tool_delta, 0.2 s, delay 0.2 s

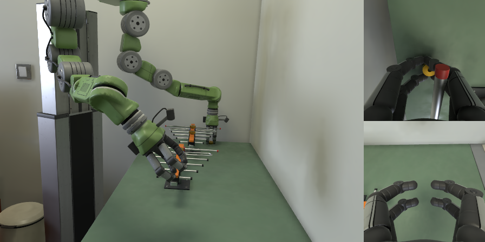R 8 267 677, 70 72 -3, -4 0 -100, 22, tips 19 -19 131, 18 19 131, -18 19 131, -18 -19 131. L 173 429 1548, -1 100 1, -6 0 -100, 0, tips 19 4 147, 18 -7 147, -18 0 144, -18 21 145. Base. Camera 444, 1 20 98, 100 -4 0

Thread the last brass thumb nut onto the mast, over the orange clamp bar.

R500500500500500500501t500499500i500500500m500500500r500500500 L547500500500500500500t499492497i500511495m500504498r500496499 B500500500
